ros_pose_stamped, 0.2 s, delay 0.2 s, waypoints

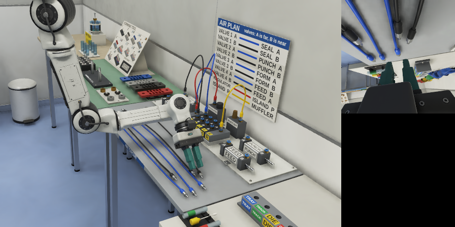R 568 -420 914, -27 -61 -74, 91 -41 0, 20. Base. Camera -377 -982 1615, 73 53 -42, 61 -79 5
pose: {position: {x: 0.5681, y: -0.4201, z: 0.9145}, orientation: {x: 0.784, y: 0.507, z: -0.299, w: 0.195}}
gripper: {position: 0.0203}
base: {forward: 0.0000, left: 0.0000, turn_left: 0.000}

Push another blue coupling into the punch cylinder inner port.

pose: {position: {x: 0.5668, y: -0.4217, z: 0.9131}, orientation: {x: 0.787, y: 0.504, z: -0.298, w: 0.194}}
base: {forward: 0.0001, left: -0.0001, turn_left: 0.000}
